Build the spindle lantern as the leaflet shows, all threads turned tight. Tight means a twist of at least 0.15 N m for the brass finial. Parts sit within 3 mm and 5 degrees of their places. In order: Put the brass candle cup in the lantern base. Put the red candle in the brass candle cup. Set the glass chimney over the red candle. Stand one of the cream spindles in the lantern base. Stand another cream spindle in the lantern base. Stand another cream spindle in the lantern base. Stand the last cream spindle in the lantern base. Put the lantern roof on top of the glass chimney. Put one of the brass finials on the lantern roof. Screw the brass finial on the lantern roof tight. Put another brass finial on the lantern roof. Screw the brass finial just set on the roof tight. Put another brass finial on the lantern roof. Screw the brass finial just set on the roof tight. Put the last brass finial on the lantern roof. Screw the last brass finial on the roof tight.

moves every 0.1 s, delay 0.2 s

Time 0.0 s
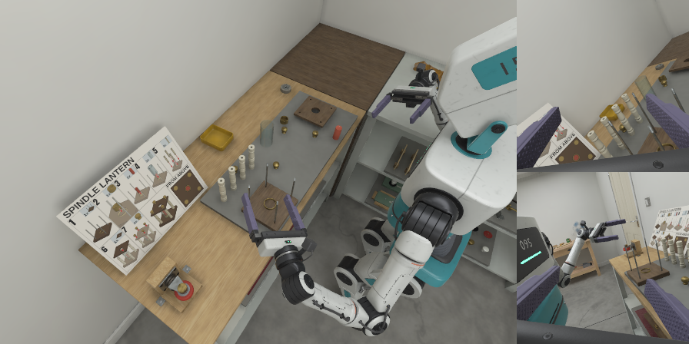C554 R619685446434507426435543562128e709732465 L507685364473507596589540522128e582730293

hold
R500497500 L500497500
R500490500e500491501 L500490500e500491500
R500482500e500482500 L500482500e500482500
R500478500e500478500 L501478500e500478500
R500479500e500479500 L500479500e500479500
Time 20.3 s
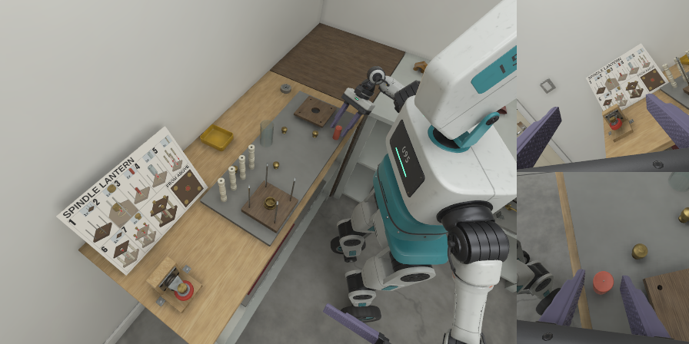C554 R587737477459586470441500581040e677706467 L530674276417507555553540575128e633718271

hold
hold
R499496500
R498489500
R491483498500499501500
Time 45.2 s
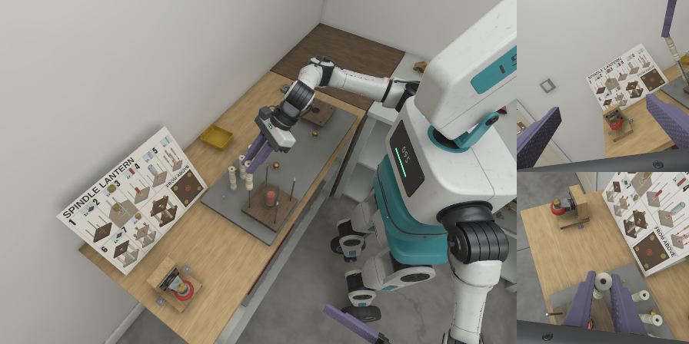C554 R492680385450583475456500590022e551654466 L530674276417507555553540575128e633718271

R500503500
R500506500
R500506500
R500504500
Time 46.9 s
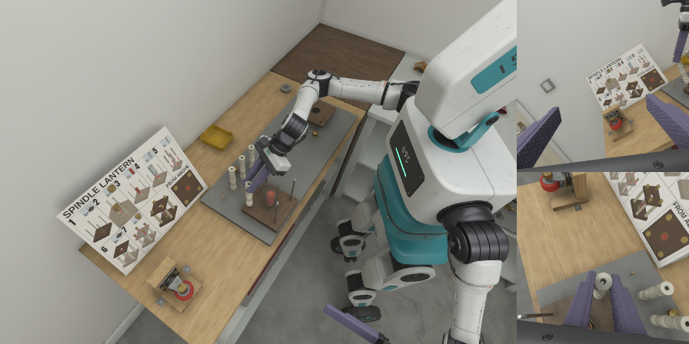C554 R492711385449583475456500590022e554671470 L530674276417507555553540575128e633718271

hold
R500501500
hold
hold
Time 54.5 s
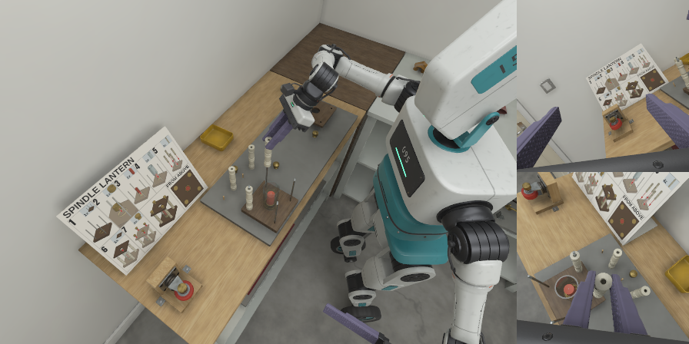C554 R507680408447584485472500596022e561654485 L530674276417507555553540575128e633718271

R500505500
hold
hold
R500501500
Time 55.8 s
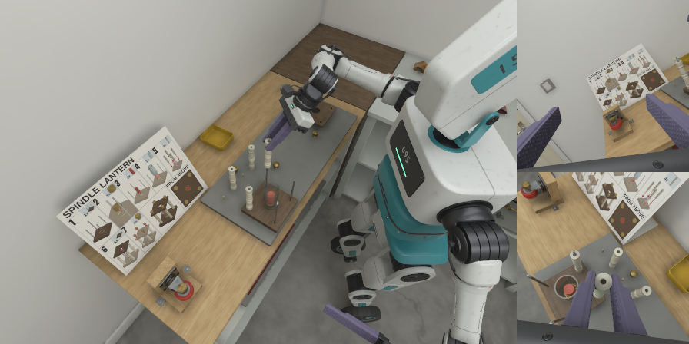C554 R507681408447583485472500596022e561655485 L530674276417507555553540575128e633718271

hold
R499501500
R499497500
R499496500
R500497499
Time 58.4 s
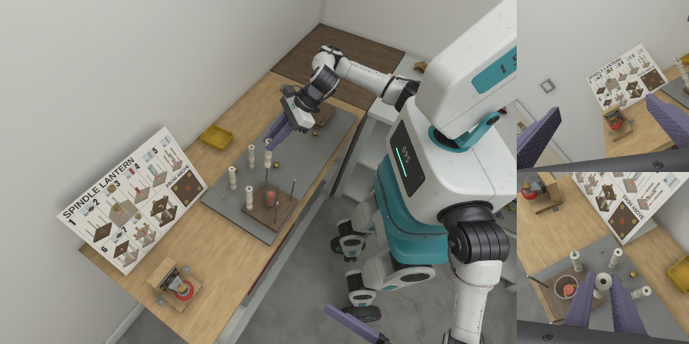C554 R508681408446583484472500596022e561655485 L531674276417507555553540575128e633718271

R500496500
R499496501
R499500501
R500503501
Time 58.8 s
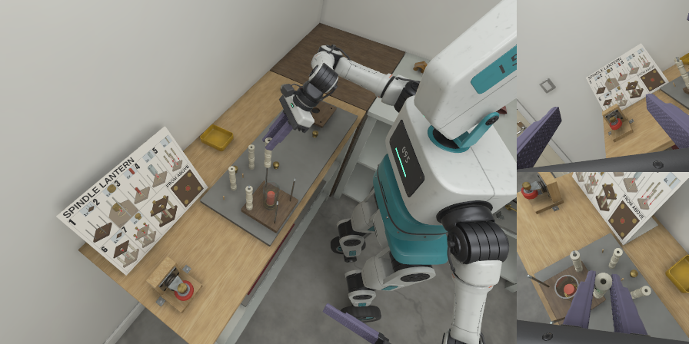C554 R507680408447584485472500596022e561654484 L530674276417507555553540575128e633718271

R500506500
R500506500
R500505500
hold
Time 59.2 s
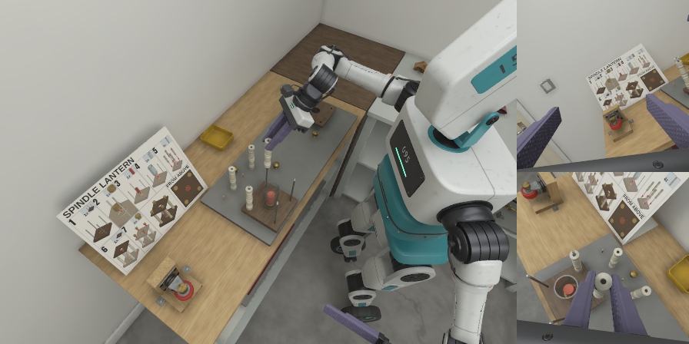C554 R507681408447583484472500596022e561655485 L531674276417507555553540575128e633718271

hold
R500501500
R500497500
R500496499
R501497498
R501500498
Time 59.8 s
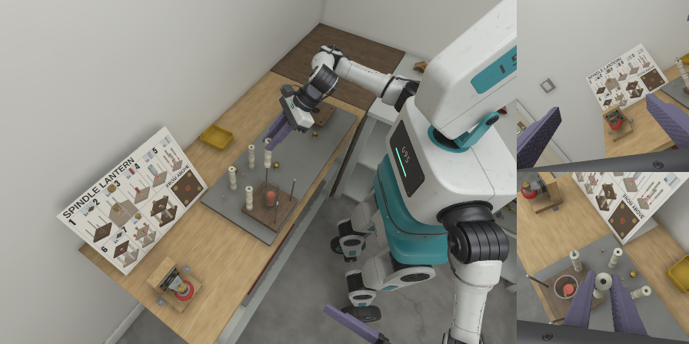C554 R507680408447584484472500596022e560654484 L530674276417507555553540575128e633718271

R500503499
R500505499
R500506500e502500503
R501505500
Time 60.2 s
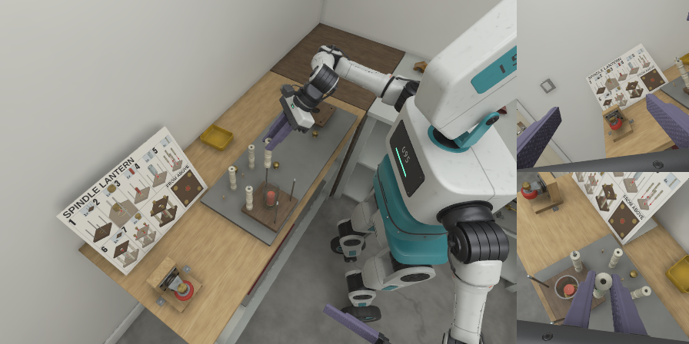C554 R507680407447584485472500596022e560655484 L530674276417507555553540575128e633718271

hold
hold
hold
hold
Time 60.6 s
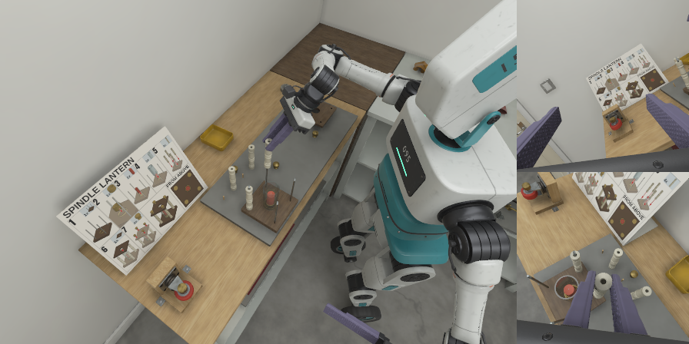C554 R508681407446583485472500596022e561654485 L530674276417507555553540575128e633718272

hold
R500506500
hold
R500505500
R501505499
R500505499
R499505499
hold
R499505500
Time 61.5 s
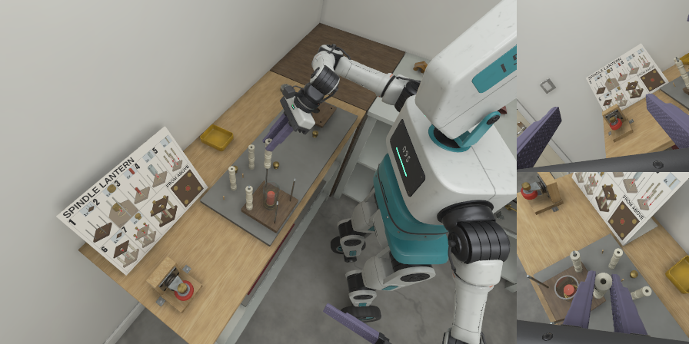C554 R508681407446583485472499596022e561654485 L531674276417507555553540575128e633718272

R499505501
R500504502
hold
R501505501
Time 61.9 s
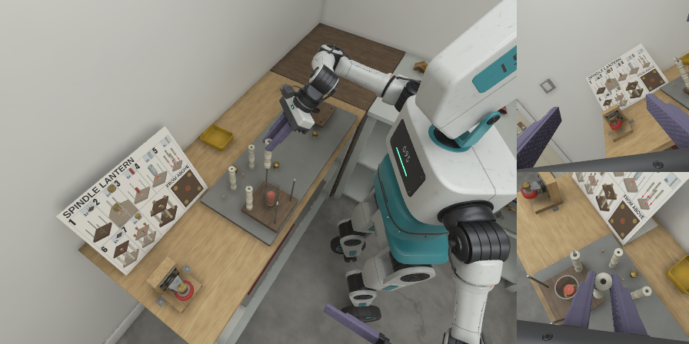C554 R507681407447583484472500596022e561654485 L531674276417507555553540575128e633718272

R501505501
R502505501
hold
R502505500
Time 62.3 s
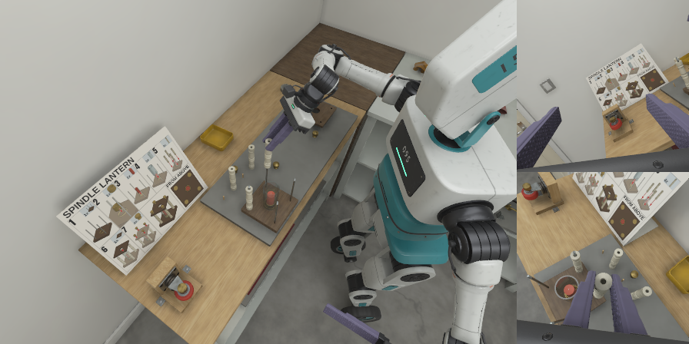C554 R508681408446583484472500596022e561654485 L530674276417507555553540575128e633718272

R502505499
R501505498
hold
R500506498
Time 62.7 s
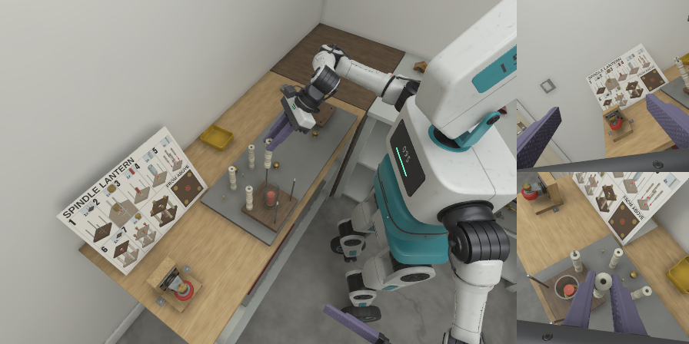C554 R508681407446583485472499596022e561654485 L530674276417507555553540575128e633718272

R499505497
R499505498
R498505498
R498505499
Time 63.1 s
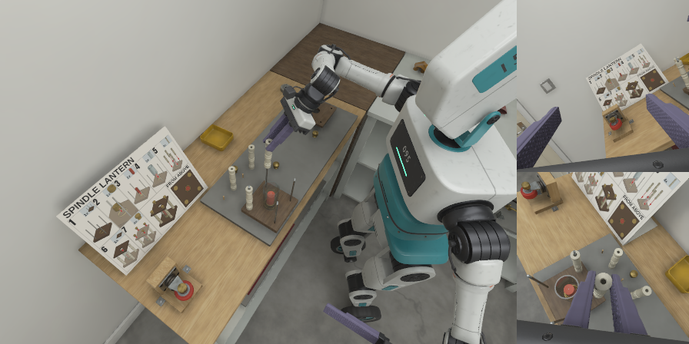C554 R508681407447583486472499596022e560654484 L531674276417507555553540575128e633718272

R497505499
R498504500
R499504501
R499505502
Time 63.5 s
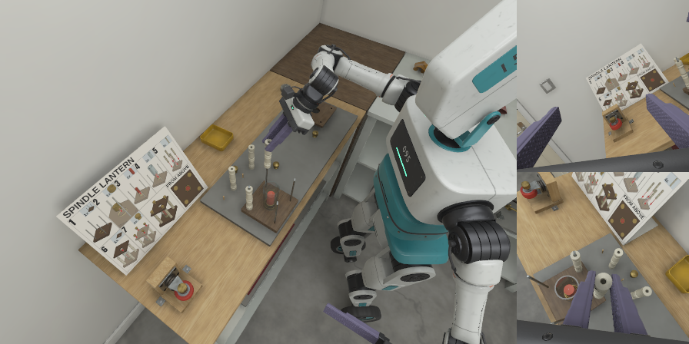C554 R507681407447583485472499596023e560654484 L531674276417507555553540575128e633718272

R500505502
R500504503
R500505503
R501505503
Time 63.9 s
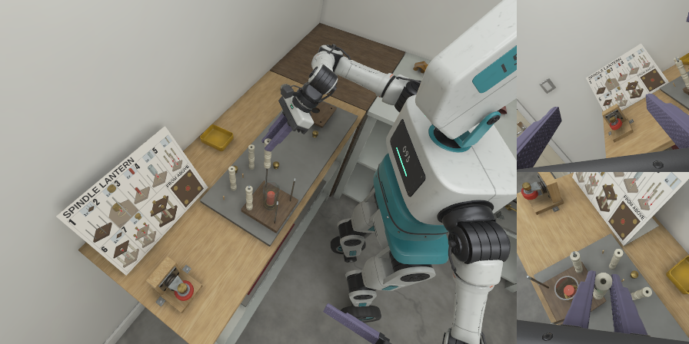C554 R507681407447583484472500596022e561654485 L531674276417507555553540575128e633718272

R502505503
hold
R502505503
R501502501
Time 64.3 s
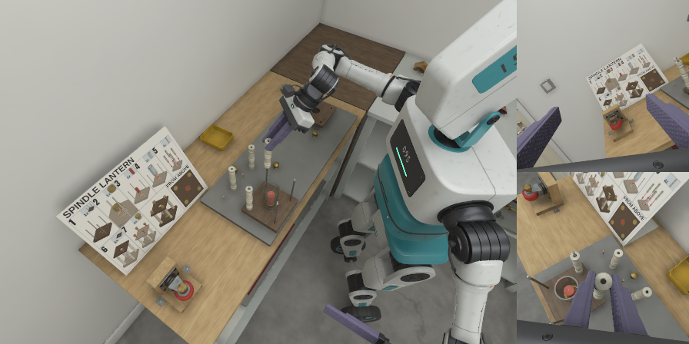C554 R507681408446583484472501596022e562655486 L530674275417507555553540575128e633718272

R500502500500500499500
R500503500499500500500
R500503500498500500500
R500502499
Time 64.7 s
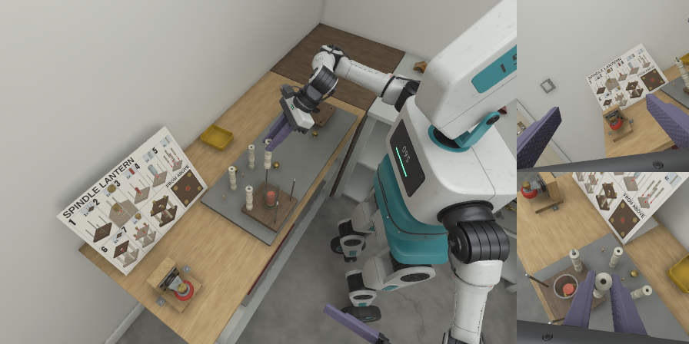C554 R508682408447583484472501596022e562656486 L530674276417507555553540575128e633718272

R500503499499500500500
R500504499
R500504499
R501504499
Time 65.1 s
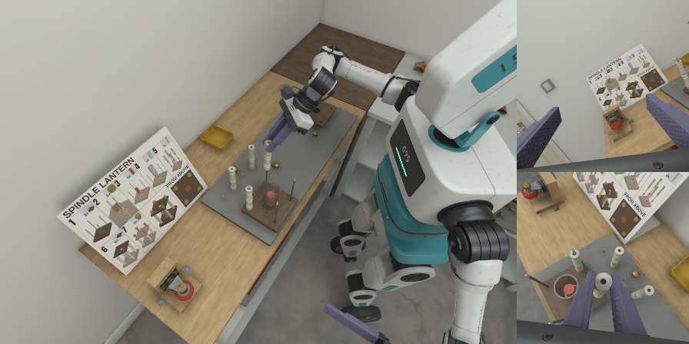C554 R507684408447583482472502596022e562657487 L530674276417507555553540575128e633718272

R501504499499500499500
R500504499
R500504499
R500503499
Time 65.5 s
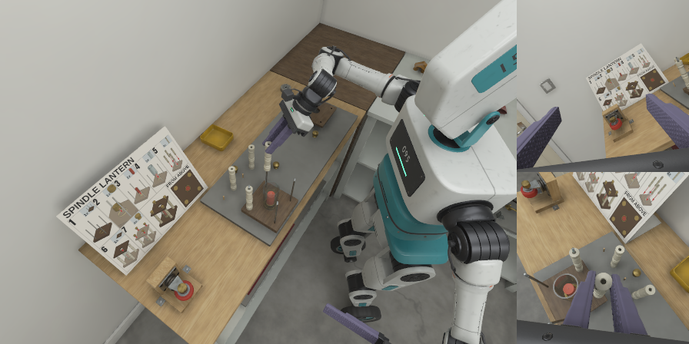C554 R508685408447583482472503596022e562657487 L530674276417507555553540575128e633718272

R501503499
R500503500500500500500
R500504500
R500503500
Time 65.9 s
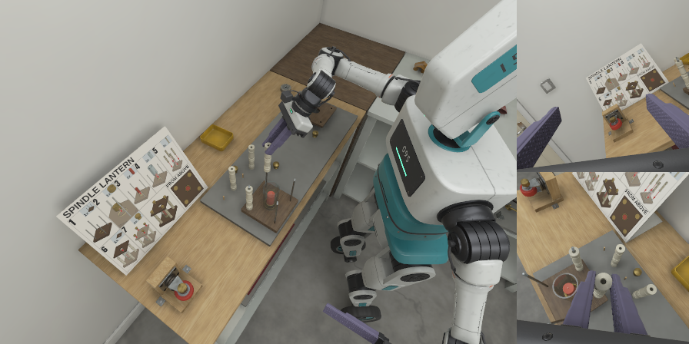C554 R508687408447583482472502596022e563658487 L530674276417507555553540575128e633718272

R500503500
R500504500
R500504500
R500504500
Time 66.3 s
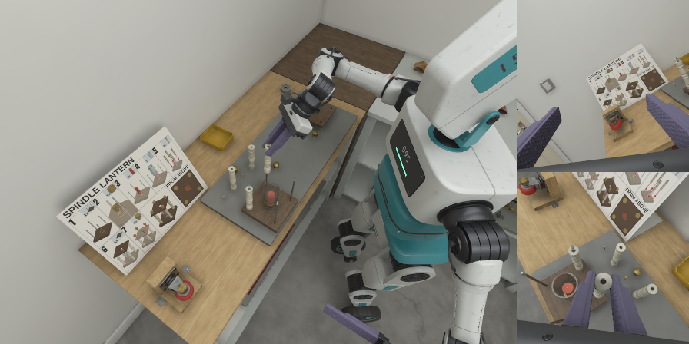C554 R507688408447583483472502596022e563659487 L530674276417507555553540575128e633718272

R500503500
R500503500
R500504500
R500504500499500499500
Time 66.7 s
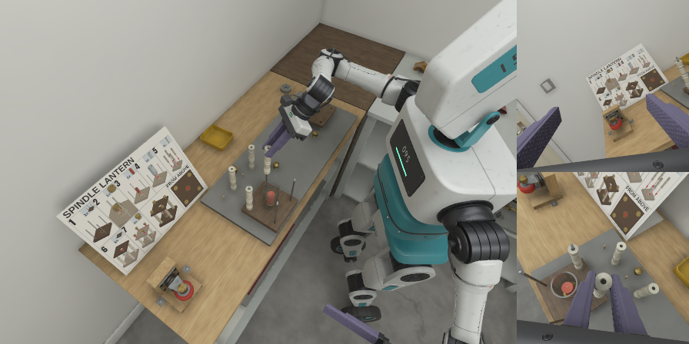C554 R507690408447583483472502596022e563660488 L530674276417507555553540575128e633718272

R501504499
R501504499
R501504499
R501504499
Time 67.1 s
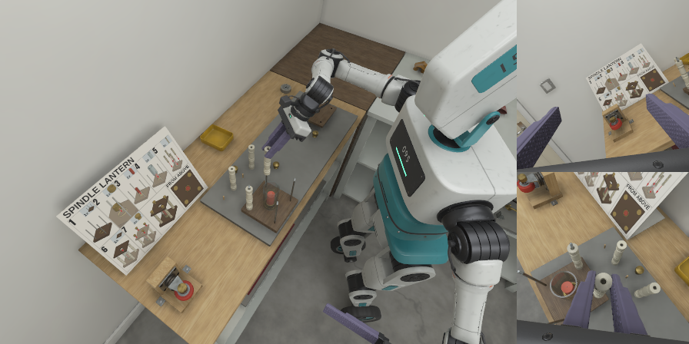C554 R507692408447583482472503596022e563661488 L530674276417507555553540575128e633718272

R501504499
R500503499
R500503500
R500504500
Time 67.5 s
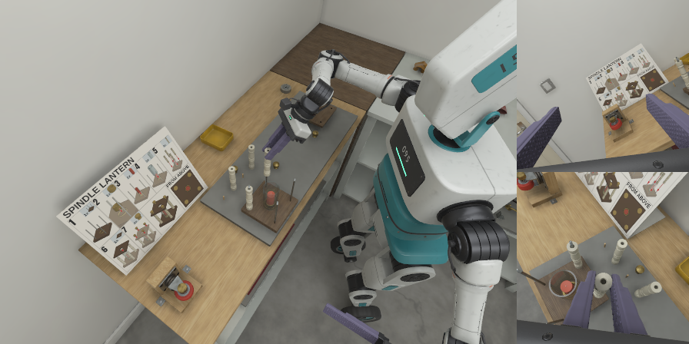C554 R508693408447583483472503596022e563661488 L530674276417507555553540575128e633718272

R500504500500500500500
R500503499
R500503500
R500503500
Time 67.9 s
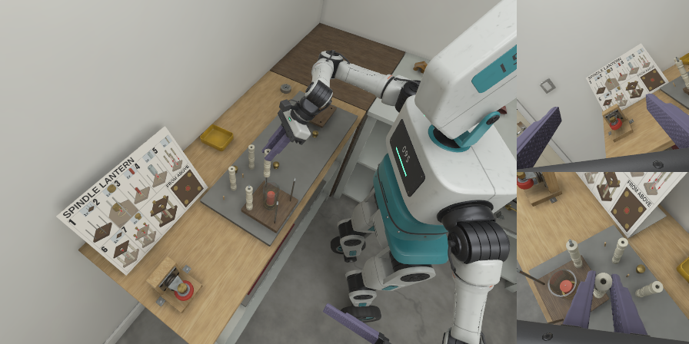C554 R508695408448583482472503596022e564662488 L530674276417507555553540575128e633718272

R500503500
R500504500
R500504500
R500503500499500499500
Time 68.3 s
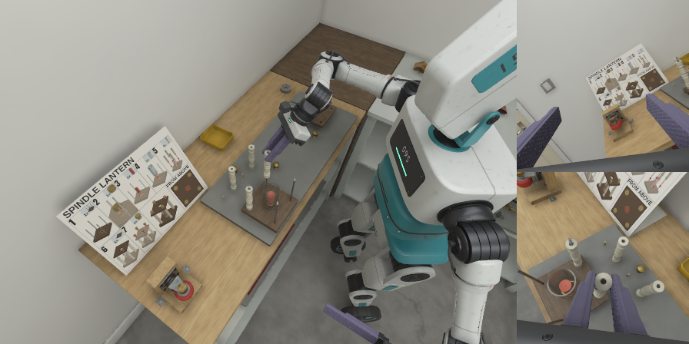C554 R507696408448583483472503596022e564663489 L530674276417507555553540575128e633718272

R500503499
R501504499
R501505499
hold
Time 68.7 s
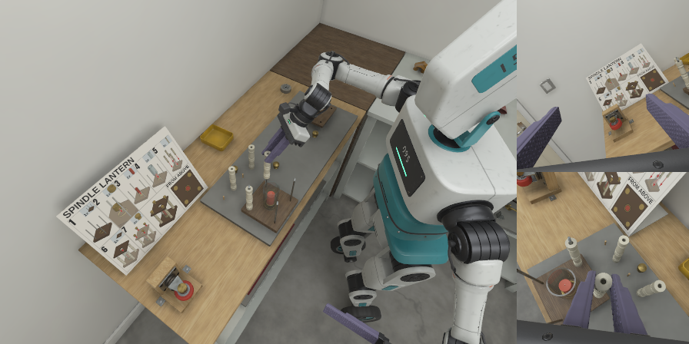C554 R507698408448584483472503596022e564664489 L530674276417507555553540575128e633718272

R501502500
R500503500
R500504500500500500500
R500503500
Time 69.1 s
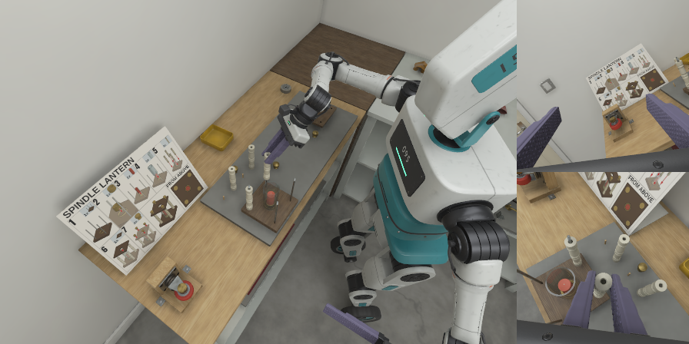C554 R507699408448583482472503596022e564664489 L530674276417507555553540575128e633718272

R500502500
R500502500
R500503500
R500503500
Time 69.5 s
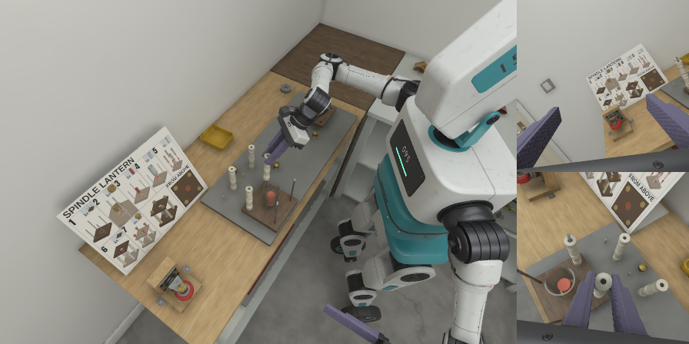C554 R507700408448583483472503596022e564665489 L530674276417507555553540575128e633718272

R500503500
R500503500
R500502500499500499500
R500501500
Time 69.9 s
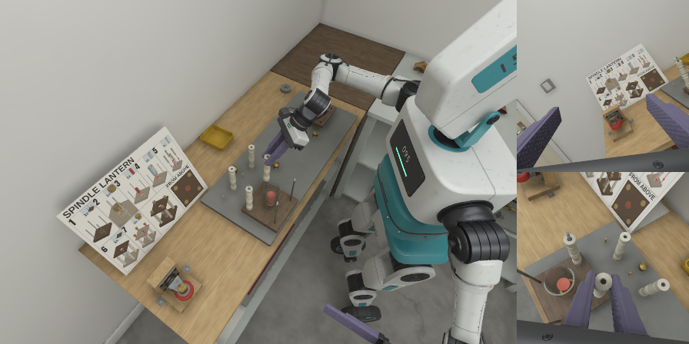C554 R507701408448583483472503596022e564665489 L530674276417507555553540575128e633718272

hold
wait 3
R501500500500499500500
hold
R500500500
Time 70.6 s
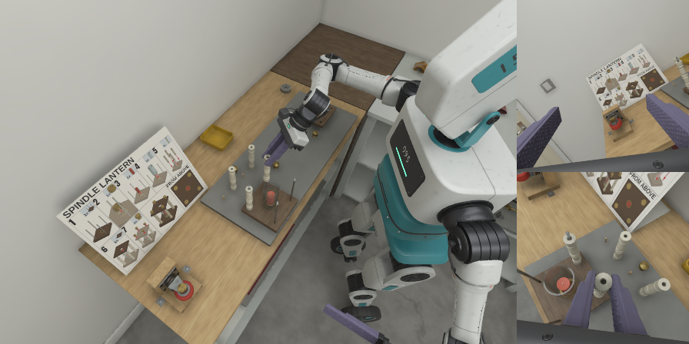C554 R507702408448584483472503596022e565665489 L530674276417507555553540575128e633718272

hold
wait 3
R500500500499500499500
hold
hold
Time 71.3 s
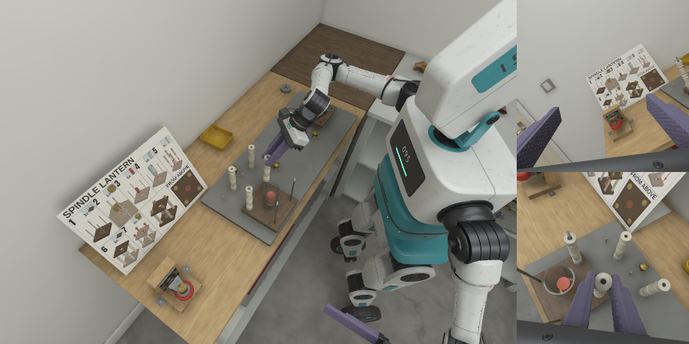C554 R507702408448584482471503596022e565665489 L530674276417507555553540575128e633718272

hold
hold
R501511499500500500500
R501522499
R500527499501501500500
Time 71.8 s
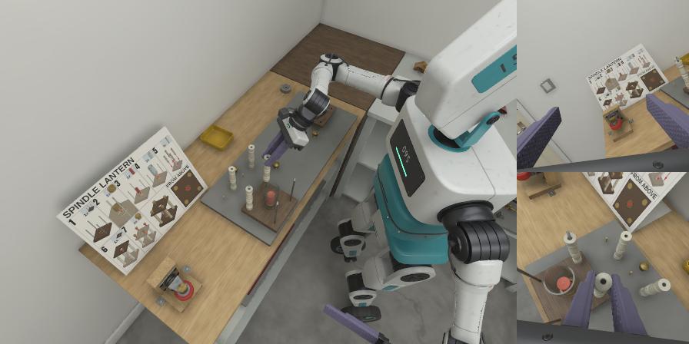C554 R508704408448584482471502596022e565666489 L530674276417507555553540575128e633718272

R500526499
R500519499501500501500
R500511499
R500504499
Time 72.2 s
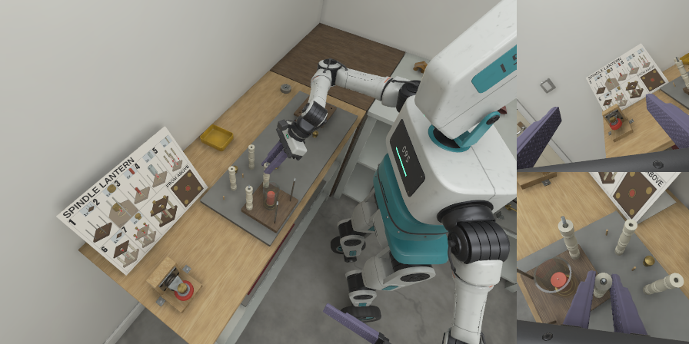C554 R508714408448584484472501596022e566671489 L530674276417507555553540575128e633718272

R500501500
hold
hold
R500501500500500500518
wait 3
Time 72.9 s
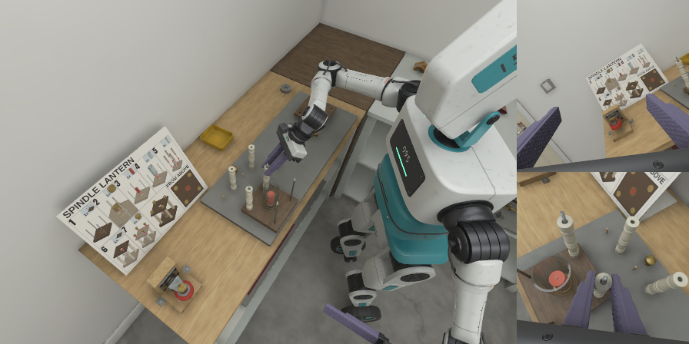C554 R508715408447583484472500596022e566672489 L530674276417507555553540575128e633718272

hold
hold
R500495500
R500488500
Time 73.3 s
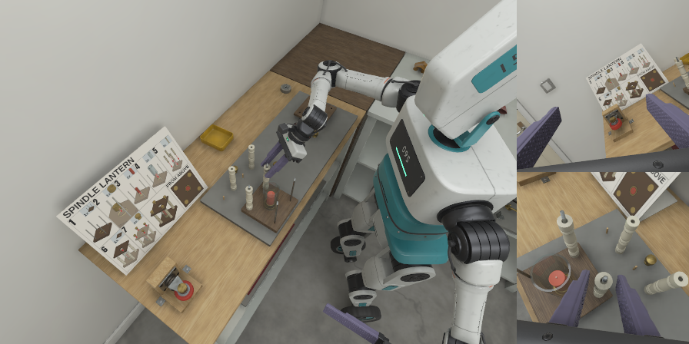C554 R508715408447583484472500596040e566672489 L530674276417507555553540575128e633718272

R498478500
R495468500
R486470500
R473481501
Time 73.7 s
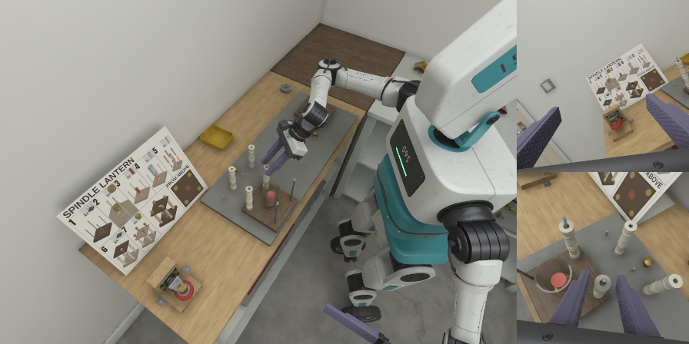C554 R507708408447583484472501596040e564668488 L530674276417507555553540575128e633718272

R461494502500500500506
R452504501
R452510501
R458513502
